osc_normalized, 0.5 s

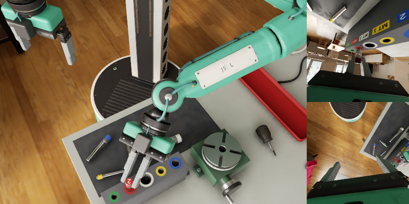R 577 45 292, 0 0 -100, 0 100 0, 110. L 729 309 129, 79 -10 -60, 12 99 -1, 17. Camera 937 444 785, -53 -21 -82, -37 93 0

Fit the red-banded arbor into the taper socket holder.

[-0.004, 0.000, 0.002, 0.000, 0.000, 0.000, -1.00, -0.005, -0.004, -0.142, 0.000, 0.000, 0.000, 1.00]
